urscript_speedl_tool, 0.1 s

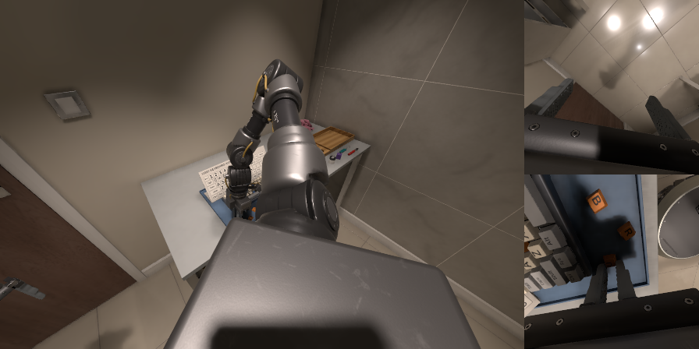R -102 592 450, -11 99 -9, 62 0 -79, 14. L -567 500 86, 0 100 0, -28 0 -96, 110. Head -74 39. Camera 617, 0 63 77, 100 0 0

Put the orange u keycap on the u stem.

speedl(in_tool([-0.001, -0.008, -0.061, 0.00, 0.00, 0.00]), a=5) # right
rq_move(227) # right
speedl(in_tool([0.000, 0.000, 0.000, 0.00, 0.00, 0.00]), a=5) # left
rq_move(0) # left
set_head([0.00, 0.00])
